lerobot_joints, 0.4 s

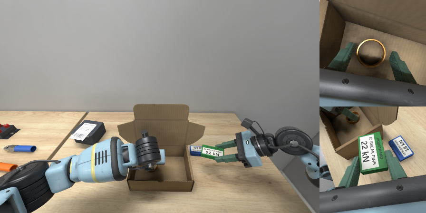R joints 56 60 -33 114 -86 61 -34, 488 -225 136, 29 69 -66, 93 -37 1, 47. L joints 84 18 -78 101 -141 92 79, 518 37 38, 42 1 -91, 3 -100 0, 69. Torso joints 438. Base. Camera 185 0 549, 83 0 -56, 0 -100 0
{"right_j1.pos": 55.8, "right_j2.pos": 60.2, "right_j3.pos": -32.9, "right_j4.pos": 113.8, "right_j5.pos": -86.2, "right_j6.pos": 60.8, "right_j7.pos": -34.4, "right_grip.pos": 43, "left_j1.pos": 84.4, "left_j2.pos": 18.4, "left_j3.pos": -78.4, "left_j4.pos": 101.3, "left_j5.pos": -141.0, "left_j6.pos": 92.0, "left_j7.pos": 78.7, "left_grip.pos": 63, "t1.pos": 438.5, "forward.pos": 0.0, "left.pos": 0.0, "turn_left.pos": 0.0}

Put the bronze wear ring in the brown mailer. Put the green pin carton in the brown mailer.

{"right_j1.pos": 61.4, "right_j2.pos": 49.1, "right_j3.pos": -40.2, "right_j4.pos": 115.9, "right_j5.pos": -99.8, "right_j6.pos": 61.8, "right_j7.pos": -21.6, "right_grip.pos": 39, "left_j1.pos": 88.3, "left_j2.pos": 22.2, "left_j3.pos": -75.2, "left_j4.pos": 107.9, "left_j5.pos": -134.1, "left_j6.pos": 91.9, "left_j7.pos": 68.9, "left_grip.pos": 63, "t1.pos": 438.5, "forward.pos": 0.1, "left.pos": 0.1, "turn_left.pos": 0.0}
